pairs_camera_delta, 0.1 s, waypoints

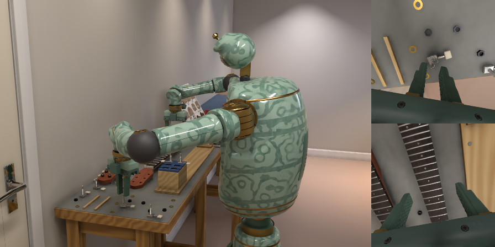R -52 53 2062, 0 98 22, 96 6 -28, 76. L -220 240 1407, -2 98 22, 79 15 -60, 22. Base. Camera 606, 1 -98 -22

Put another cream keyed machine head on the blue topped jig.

R: position x=+0 y=+0 z=+0 | L: position x=-1 y=+24 z=+6 rotation rx=-0.1 ry=+0.3 rz=-0.1 | base forward=+0 left=+0 turn_left=+0.0
